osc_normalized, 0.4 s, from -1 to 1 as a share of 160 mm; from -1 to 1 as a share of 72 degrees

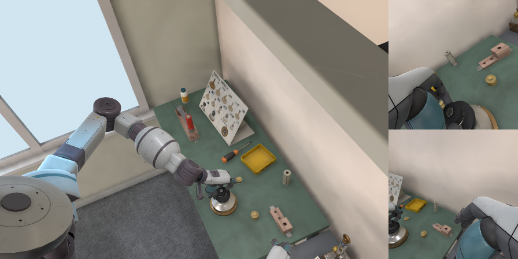R 595 -194 316, -12 45 -88, 97 26 0, 119, tips 21 -14 152, 30 130 154, 6 130 155. L 627 192 105, 0 1 -100, -100 -2 0, 21, tips 24 -28 133, 25 -85 135, 9 -54 92. Camera 399 -511 1438, 15 62 -77, 90 -40 -15

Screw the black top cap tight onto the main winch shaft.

[0.000, 0.000, 0.000, 0.000, 0.000, 0.000, -1.00, 0.000, 0.000, 0.000, 0.000, 0.000, 0.000, 0.000, 0.000, 0.000, 0.014, -0.013, -0.005, -0.004, 0.002, -0.407, 0.95, 0.009, -0.110, -0.041, 0.023, 0.105, -0.053, 0.000, 0.004, -0.033]
